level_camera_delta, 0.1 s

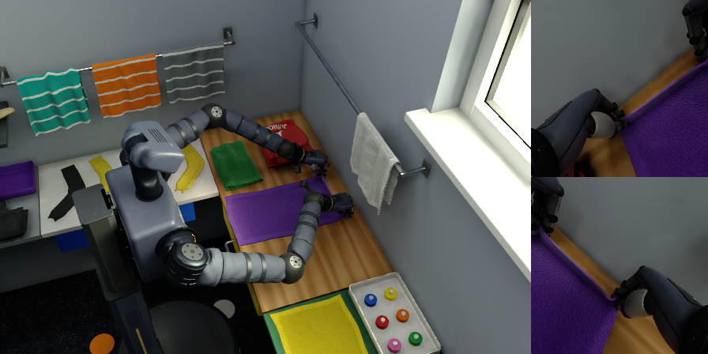R 282 1566 1305, 23 97 13, 84 -26 47, 0, tips 14 41 124, 22 51 126, 5 50 127, -13 47 122, -28 49 109. L 217 1567 1500, 25 97 5, -95 26 -19, 0, tips 16 -43 125, 23 -54 127, 2 -49 125, -12 -47 122, -28 -49 109. Base. Camera 2397, 0 73 69, 100 1 0

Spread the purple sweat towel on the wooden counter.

R504498501499500501500t504517490i498493495m499501497r499511502l498510502 L504497501499500501500t502483490i497507495m502497499r498490501l498489502 B500500500
